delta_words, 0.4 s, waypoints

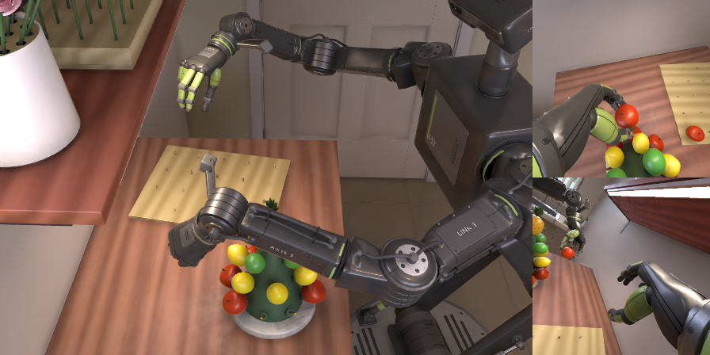R -170 719 1064, -30 82 -49, -42 -57 -71, 58, tips 15 10 124, 23 83 126, 6 83 126, -10 41 66, -22 39 59. L -137 821 740, 22 84 50, 96 -29 6, 39, tips 15 -18 124, 24 -74 125, 6 -71 125, -10 -42 56, -22 -42 51. Base. Camera 1015, -1 66 75, 100 2 0

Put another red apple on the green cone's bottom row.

R near 1 open 1t500500500i500500500m500501500r500500499l500500500 L right 61 down 46 near 121 tipaway 11 ccw 9 tipright 4 close 14t502482497i499511498m500507498r500500500l500500500 B500500500
